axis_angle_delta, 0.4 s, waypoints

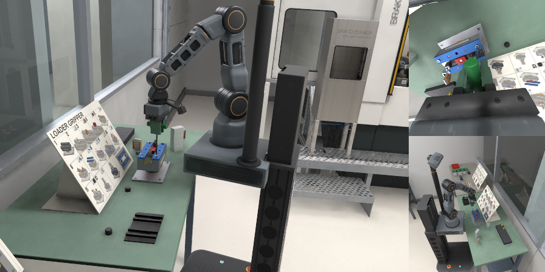R 281 212 1070, 0 0 -100, -5 100 0, 17. Base. Camera -263 1348 1516, 28 -89 -34, -94 -32 6

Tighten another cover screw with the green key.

position: 0.0 0.0 -0.7; rotation: 0.00 0.00 -1.00 12.1; gripper: 0.0
base: 0.0 0.0 0.0
